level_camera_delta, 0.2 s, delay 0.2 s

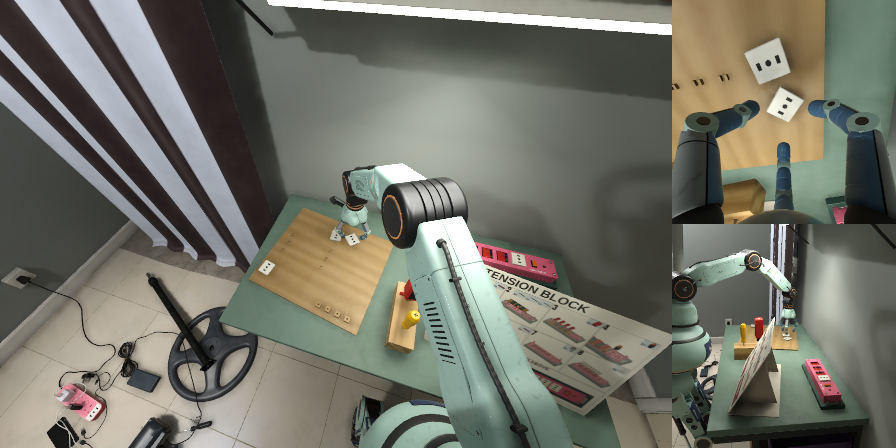R 63 730 523, 1 100 1, 91 -1 41, 64, tips 0 -40 147, 35 19 146, -35 20 147. Base. Camera 803, 0 79 61, 100 0 0

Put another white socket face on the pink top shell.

R500506500500500500499t500500500i500500500m500500500 B500500500
